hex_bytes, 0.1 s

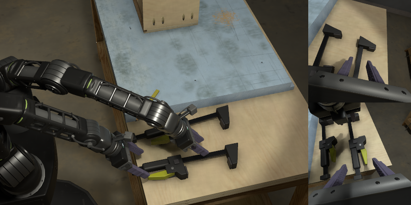R -57 1316 862, 57 81 13, 22 0 -97, 83. L 145 1312 926, 57 81 13, 22 0 -97, 45. Camera 1396, -1 76 65, 100 1 0

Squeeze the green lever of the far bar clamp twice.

8008008008008008003F6800800800800800800983
